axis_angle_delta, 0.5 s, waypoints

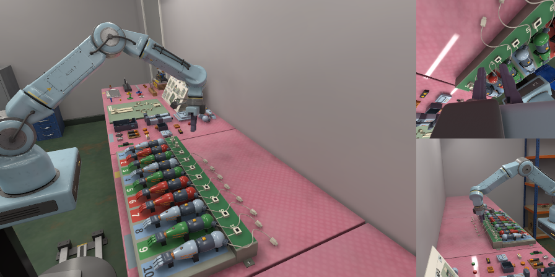R 639 32 110, -17 -21 -96, -47 -84 27, 23. Base. Camera 360 -822 492, 33 84 -44, 92 -38 -3

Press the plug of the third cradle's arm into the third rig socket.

position: 3.5 -4.3 -9.1; rotation: -0.54 -0.52 -0.66 33.9
base: 0.0 0.0 0.0
